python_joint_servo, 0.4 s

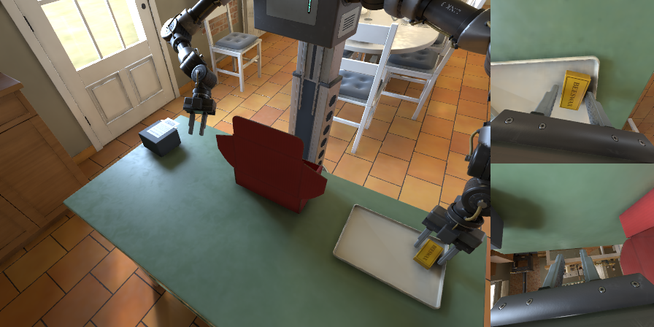R joints 51 35 -86 108 -9 -48 73, 563 -72 930, 67 43 -60, -55 83 -3, 30. L joints 63 75 -112 64 -28 15 83, 401 706 823, 25 -3 -97, 12 99 0, 51. Torso joints 841. Camera 945 596 1509, -47 -52 -71, -70 72 -6
right.servo_j([0.895, 0.604, -1.504, 1.892, -0.160, -0.842, 1.278])
right.gripper.move(0.030)
left.servo_j([1.093, 1.308, -1.949, 1.119, -0.483, 0.261, 1.442])
left.gripper.move(0.051)
torso.move(0.841)

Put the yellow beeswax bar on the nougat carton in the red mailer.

left.servo_j([1.091, 1.307, -1.948, 1.118, -0.481, 0.260, 1.443])
left.gripper.move(0.035)
